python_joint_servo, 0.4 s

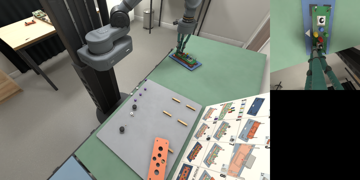R joints -83 38 41 96 -13 50 7, 367 436 48, 0 0 -100, 41 -91 0, 19. Torso joints 720. Base. Camera 605 -362 572, -41 47 -78, 79 61 -5
arm.servo_j([-1.440, 0.666, 0.718, 1.673, -0.227, 0.872, 0.117])
arm.gripper.move(0.019)
torso.move(0.720)
base.move(0.000, 0.000, 0.000)

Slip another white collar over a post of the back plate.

arm.servo_j([-1.425, 0.663, 0.639, 1.691, -0.248, 0.946, 0.106])
